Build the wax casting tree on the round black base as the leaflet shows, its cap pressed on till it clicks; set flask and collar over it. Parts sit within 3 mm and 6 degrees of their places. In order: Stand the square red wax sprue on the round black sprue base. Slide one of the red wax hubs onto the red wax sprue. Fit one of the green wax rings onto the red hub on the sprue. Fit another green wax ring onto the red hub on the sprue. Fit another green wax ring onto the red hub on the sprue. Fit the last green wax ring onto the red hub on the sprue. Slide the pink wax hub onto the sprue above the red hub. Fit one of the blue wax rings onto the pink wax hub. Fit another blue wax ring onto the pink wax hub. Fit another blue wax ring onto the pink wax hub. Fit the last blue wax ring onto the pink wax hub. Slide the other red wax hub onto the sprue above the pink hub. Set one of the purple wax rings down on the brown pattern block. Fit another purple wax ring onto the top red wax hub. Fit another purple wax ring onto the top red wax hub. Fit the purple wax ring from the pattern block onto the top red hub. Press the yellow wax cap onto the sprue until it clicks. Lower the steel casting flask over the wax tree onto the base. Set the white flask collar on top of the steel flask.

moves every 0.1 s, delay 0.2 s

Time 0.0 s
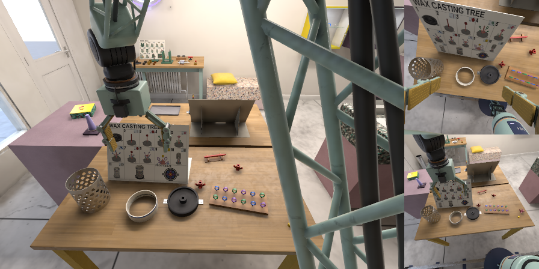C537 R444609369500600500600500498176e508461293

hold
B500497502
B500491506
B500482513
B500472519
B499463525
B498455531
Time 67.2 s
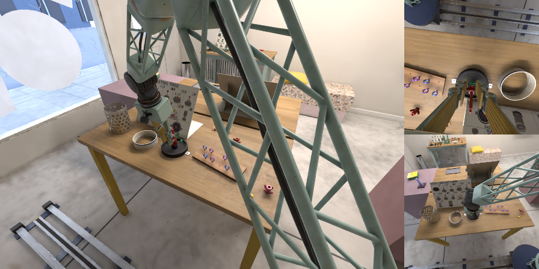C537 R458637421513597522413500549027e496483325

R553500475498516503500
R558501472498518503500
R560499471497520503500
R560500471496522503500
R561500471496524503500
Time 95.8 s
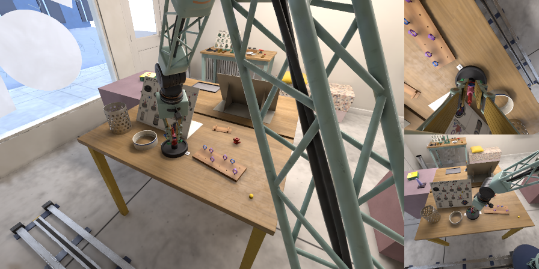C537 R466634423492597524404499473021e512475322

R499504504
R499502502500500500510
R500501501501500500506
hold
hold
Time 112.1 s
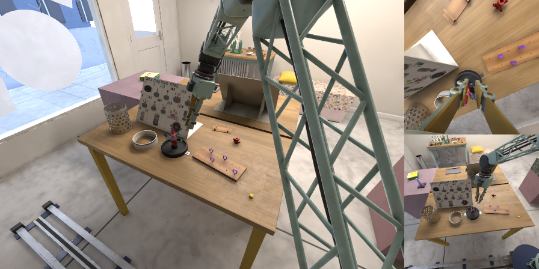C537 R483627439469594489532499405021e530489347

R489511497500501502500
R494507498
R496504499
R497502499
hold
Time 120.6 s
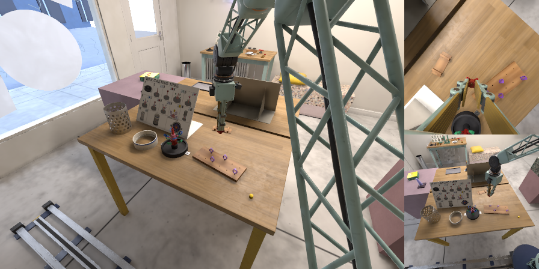C537 R521629440501600501510501401020e538483341

R439476486499492502500
R439477487499492502500
R441476487499492502500
R445478488499494501500
R452482489499495501500
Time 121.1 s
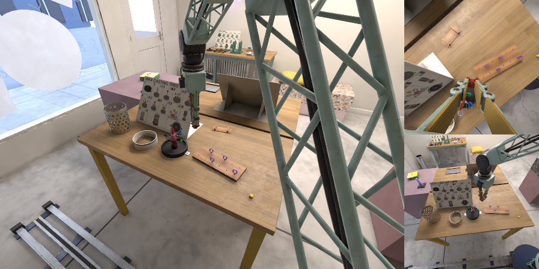C537 R488615433501600501525501403020e523479333

R465493492
R479503495499498502500
R491509499
R497510500
R500508500
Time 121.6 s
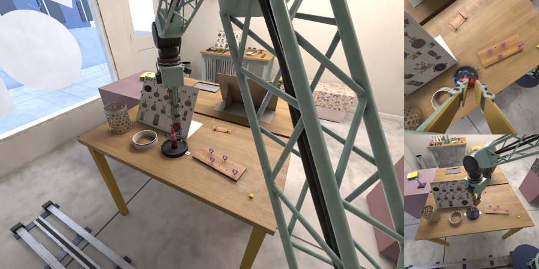C537 R469611428501600500532500405020e512479329

R500506500
hold
hold
hold
R500500500
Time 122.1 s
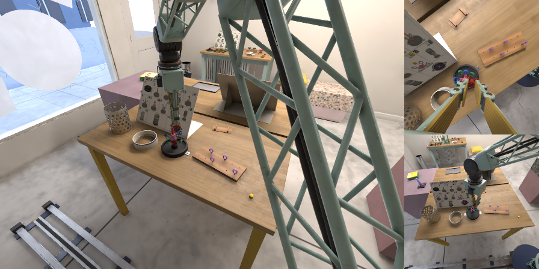C537 R468614429500600500532500405020e512480330

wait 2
R494501506
R487502512
R485506514500501499500
R487508512
R492508507
R498508503501500501500
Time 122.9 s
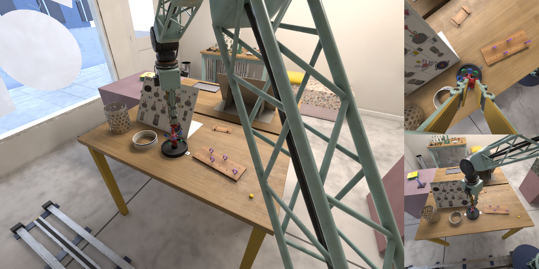C537 R464615432501600499531499405020e509484334

R500506500
R500505500
R500504500
R501503500
hold
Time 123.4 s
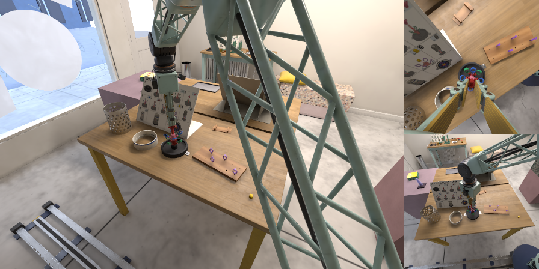C537 R462619434500600500531500405020e507486336

R500501500
hold
hold
hold
R500506500
R500512500
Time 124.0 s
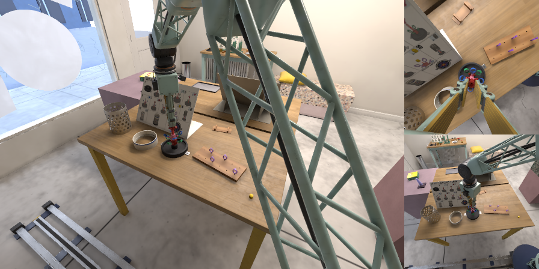C537 R462620434500600500531500405020e507486337

R500516500
R500514499
R500511500
R500507500500500500511
hold
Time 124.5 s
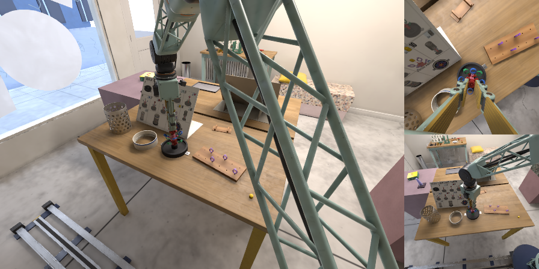C537 R462626434500600500531500405020e506488338

hold
R500500500
R500499500
R500491500
R501481499
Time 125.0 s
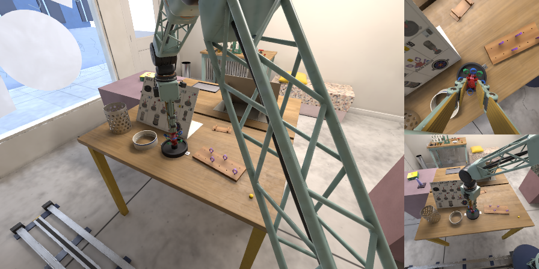C537 R462627434500600500531500405031e506489339

R506477496501498499500
R513480493502496497496
R526493485503494495500
R538506478505491493500
R548516473507487490500
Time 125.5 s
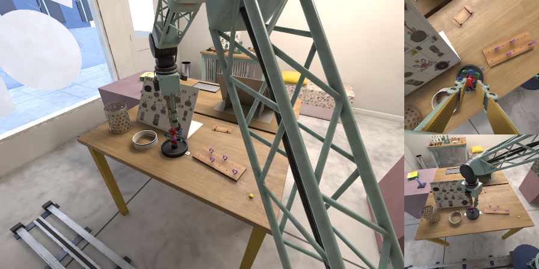C537 R466618432503600502535501406031e508484334

R554518468508485487500
R556520467509483485500
R556519467509483485500
R550517470508485486500
R544515474506487488500
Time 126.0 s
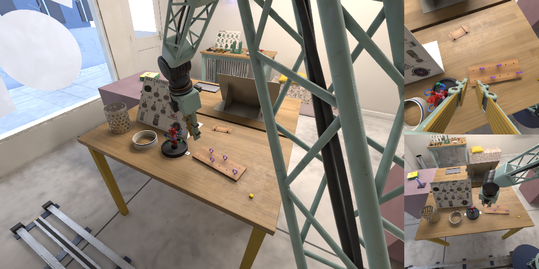C537 R494628416518596520559506419027e516471319

R540515477505489489500
R538516480505491490500
R534516482504493492500
R526518490502495494500
R518519498501497496500
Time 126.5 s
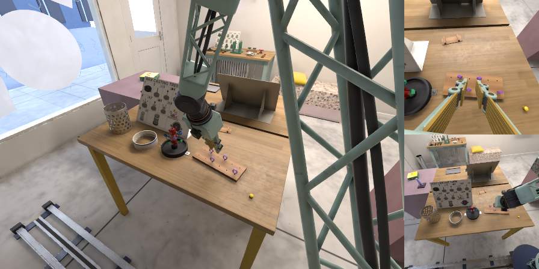C537 R517636403528589537576503435027e521465310

R511517504500499497500
R507512504
R503507504
R502505502
hold
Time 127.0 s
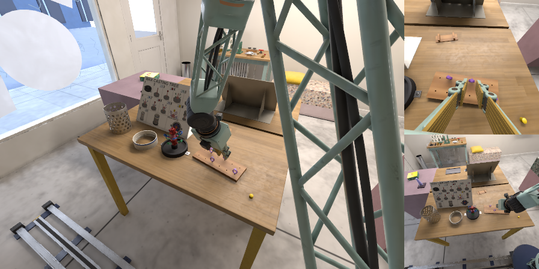C537 R524644403530587539579500439027e521468315

R500501500
hold
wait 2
R502507503
R504513506
R505516508
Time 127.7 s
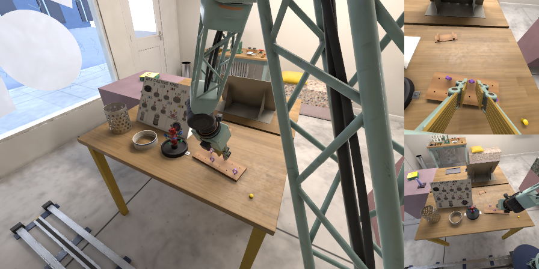C537 R524645403531587539579500438027e520469317

R505512506
R504509505
R502506503
R501503501
hold
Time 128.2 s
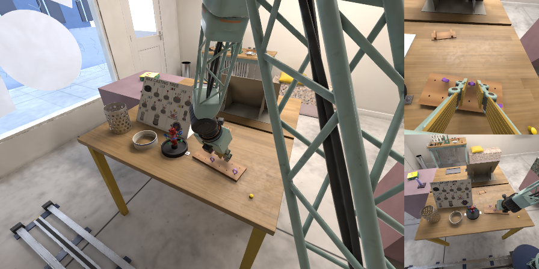C537 R527652406531587539579500438027e520473324

hold
R500500500501500500473
hold
hold
hold
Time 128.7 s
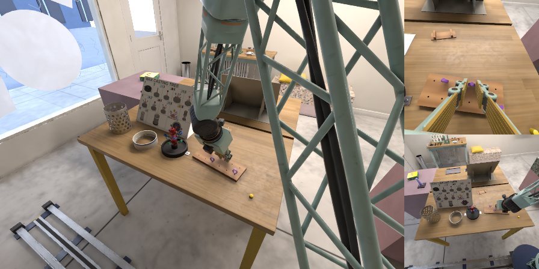C537 R527653407531587539579500438026e520474325

hold
hold
R500492500
R499485500
R499478500
R499476501499502501500
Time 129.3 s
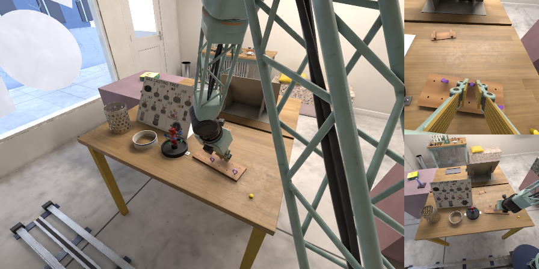C537 R527652407531586540579500438021e520473323

R496474503498506504500
R490475506498510506500
R484480509497514508500
R478483511497517510500
R475486512497519512500
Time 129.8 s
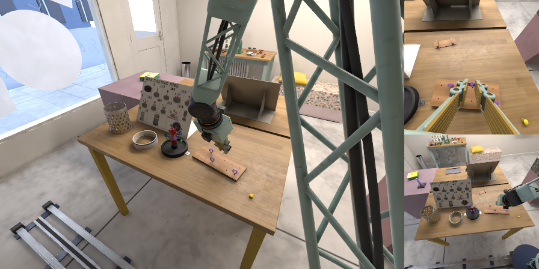C537 R525639408529589536574504432021e524467315

R473487512497521514500
R472486513497523516500
R471485513496525518500
R470485513496527519500
R470486513496527519500
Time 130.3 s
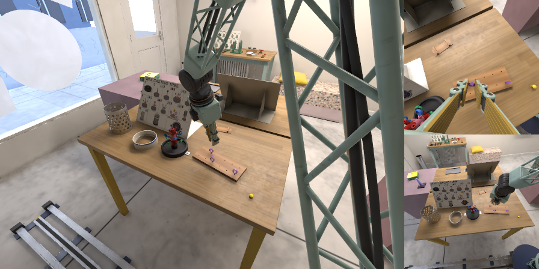C537 R512630414520596522541512410021e524467316

R470486512496527519500
R468485512496527519500
R466485512496527519500
R465488512497525518500
R465492512498521516500
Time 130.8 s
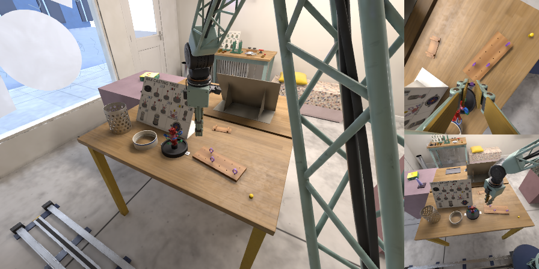C537 R495622420496599510488510401021e527469320

R470501511499514511500
R477509510499508507500
R485512507
R492510504
R496507502
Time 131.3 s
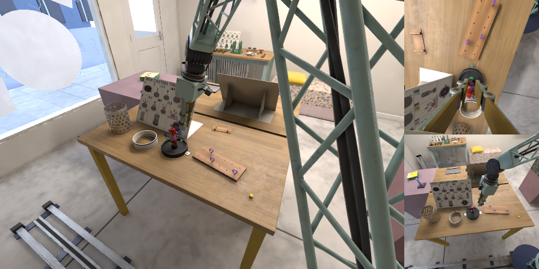C537 R478619426479597510456499410021e526472324

R497505502
hold
hold
hold
hold
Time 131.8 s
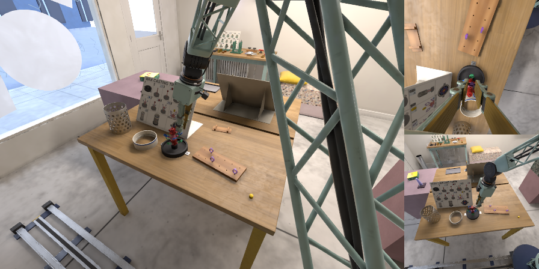C537 R475623428477597510455499411021e524474327

hold
R499502501
R497504501
R496504501
R497503501
R498502501
R498503501
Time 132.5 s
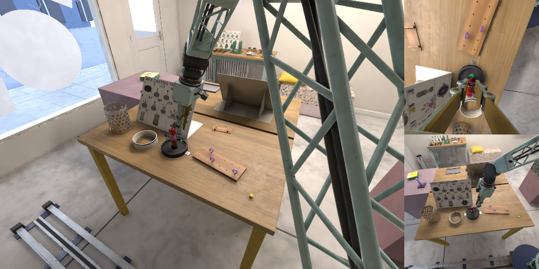C537 R474624428477597510455499411021e524475327

R497502501
R497502502
hold
hold
hold
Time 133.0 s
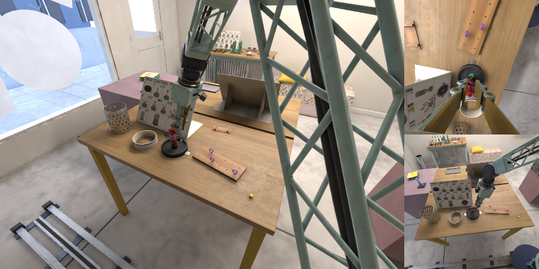C537 R473625429477597510455499411021e523476328

R498504501
R497506502
R496506502
R496506501500500500510
R497505501500500500506
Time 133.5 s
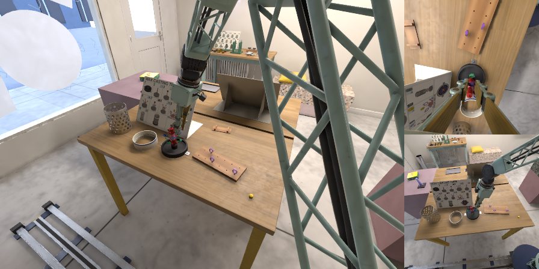C537 R472625429477597510455499411021e522476329

R497505501
hold
R501498499
R505492498
R510484496501499500500
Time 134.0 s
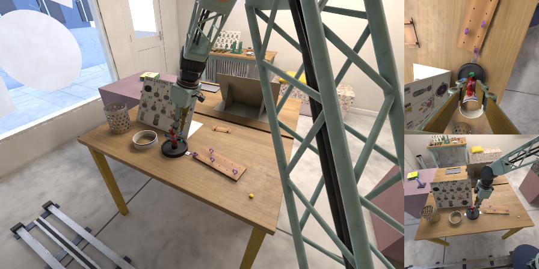C537 R472627430477597510455499411027e522477330

R517481492501493497500
R522487490502485492500
R525500491502478488500
R526510491503473485500
R525517491503471484500
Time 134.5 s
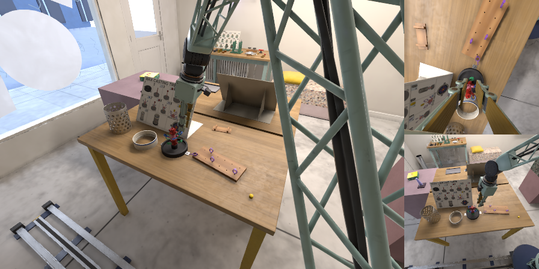C537 R479620426482598510470504405027e525472324

R524516490503470483500
R523515491504470483500
R523516491504470482500
R524515490504470482500
R524516491504470483500
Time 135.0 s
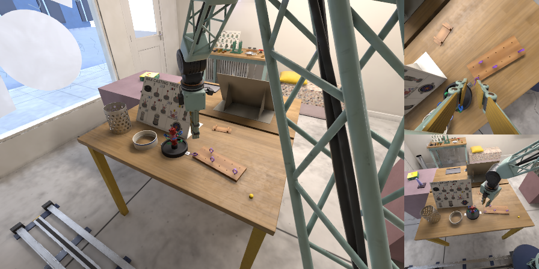C537 R493628421503599513526512404027e522472323

R525518491504471483500
R524521492504473484500
R519522496503479488500
R514521500502486491500
R508518502501493495500
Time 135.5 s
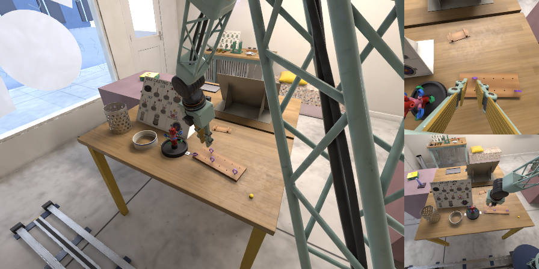C537 R506638417520594527573504432027e519471320

R503513502
R503508502
R502506502
hold
hold
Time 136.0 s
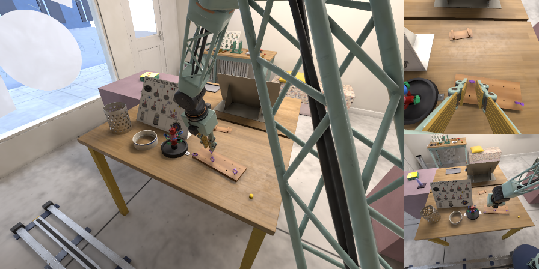C537 R509645418523593530579501439027e518474324

hold
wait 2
R502506502
R503512504
R504515505
R503512504
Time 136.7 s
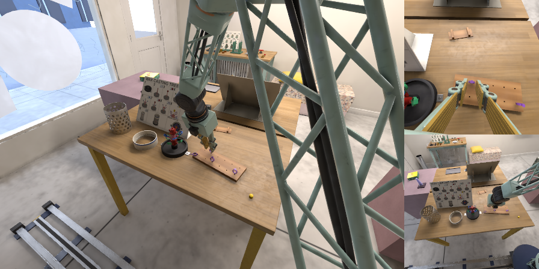C537 R510647418523593530579500438027e517475326

R503509503500500500500
R502506502
R501502501
hold
R500500500
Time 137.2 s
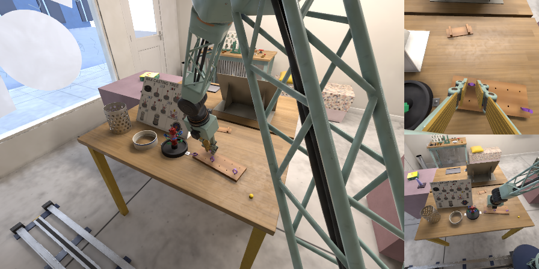C537 R511652420523593529579500438027e517479330

R500500500500500500473
hold
hold
hold
hold
hold
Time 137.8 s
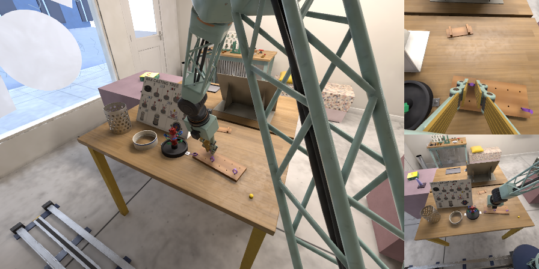C537 R511652420523593529579500438021e517479330

R500493500
R500485500
R500478499
R499476501499500501500
R494472507495499502500
R488471513492498504500
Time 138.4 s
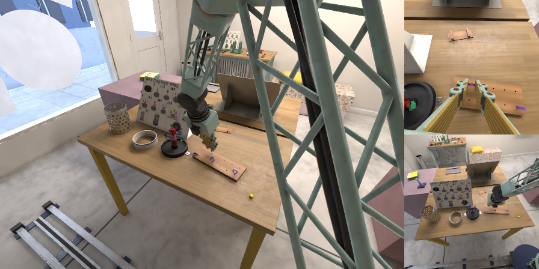C537 R511646420523593530579501439021e518476327

R480476519488498507500
R474480523487497509500
R471483527485496511500
R469483529484496512500
R467482531482495514500
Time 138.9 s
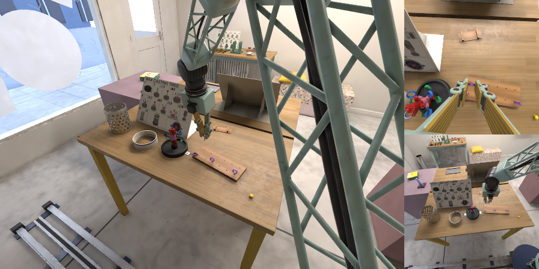C537 R502632429512598513581497442021e521475328

R466484530483495514500
R469485528484496513500
R470487525485497512500
R471488524486497511500
R470490522488497510500
